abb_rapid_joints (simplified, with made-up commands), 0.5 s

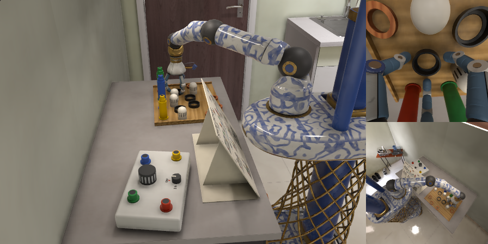R joints 39 75 -35 48 38 66 -124, 448 -496 833, 0 1 -100, 53 85 1, 65, tips 0 -40 147, 35 20 147, -35 20 147. Torso joints 577. Base. Camera 494 1039 1552, -4 -86 -51, -100 6 -3
MoveAbsJ [38.8,75.4,-35.2,47.6,38.0,65.9,-124.5], v10, fine, tool0;
g_MoveTo 64.5;
Set_thumb [0.0,-40.2,147.0];
Set_index [34.9,20.4,146.7];
Set_middle [-34.7,20.2,146.9];
Set_torso [576.8];
Set_base [0.0,0.0,0.0];

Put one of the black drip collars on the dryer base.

MoveAbsJ [39.0,76.3,-34.9,47.3,38.1,65.2,-124.4], v20, fine, tool0;
g_MoveTo 60.5;
Set_thumb [0.0,-36.2,147.0];
Set_index [31.9,18.4,146.7];
Set_middle [-31.7,18.2,146.9];
Set_base [0.1,-0.1,0.0];
